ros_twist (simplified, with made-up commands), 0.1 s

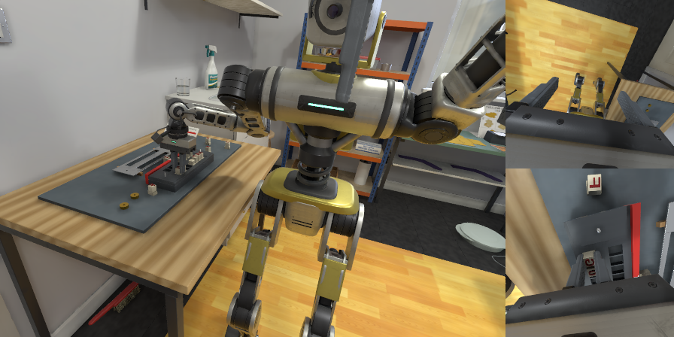R -22 -449 67, 0 0 -100, -1 -100 0, 17. L 458 83 464, 0 0 -100, 0 -100 0, 110. Base. Camera 698 18 491, -87 -24 -43, -31 95 9

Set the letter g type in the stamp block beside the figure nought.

right_twist: {linear: {x: 0.000, y: 0.000, z: 0.000}, angular: {x: 0.00, y: 0.00, z: 0.00}}
right_gripper: {position: 0.032}
left_twist: {linear: {x: 0.000, y: 0.000, z: 0.000}, angular: {x: 0.00, y: 0.00, z: 0.00}}
left_gripper: {position: 0.110}
cmd_vel: {linear: {x: 0.000, y: 0.000}, angular: {z: 0.00}}
